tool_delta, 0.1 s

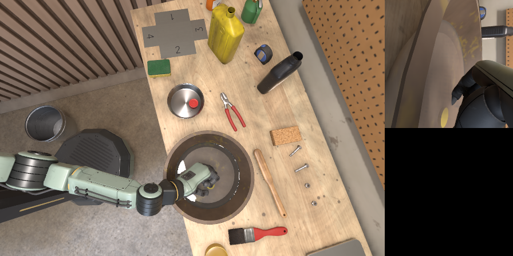R 80 738 -82, 60 70 -39, 52 3 85, 30, tips 19 21 148, 19 90 150, 8 53 89, -13 49 80. Camera 768, 2 98 18, 100 -2 0

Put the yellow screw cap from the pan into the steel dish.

R506500506500500500496t500503500i500496500m500500500r500500500
